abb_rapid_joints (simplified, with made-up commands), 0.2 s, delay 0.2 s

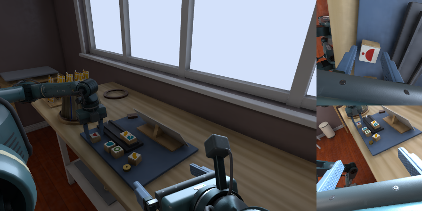R joints -13 58 43 119 -52 86 -46, 332 -307 224, 27 88 -40, 95 -31 -2, 110. L joints 67 51 -68 114 -102 99 143, 413 213 46, -1 0 -100, 100 -10 -1, 49. Torso joints 291. Base. Camera 128 -500 502, 62 67 -41, 74 -68 0
T_ROB_R: MoveAbsJ [-13.3,57.8,42.8,118.9,-52.0,86.3,-46.2], v10, fine, tool0;
T_ROB_R: g_MoveTo 110.0;
T_ROB_L: MoveAbsJ [66.6,51.0,-67.7,113.9,-101.5,99.1,143.4], v10, fine, tool0;
T_ROB_L: g_MoveTo 48.9;
Set_torso [291.4];
Set_base [0.0,0.0,0.0];

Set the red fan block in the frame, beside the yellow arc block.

T_ROB_L: MoveAbsJ [65.8,51.0,-68.1,113.8,-102.4,98.4,143.3], v20, fine, tool0;
T_ROB_L: g_MoveTo 49.4;
Set_base [-0.2,0.0,0.0];
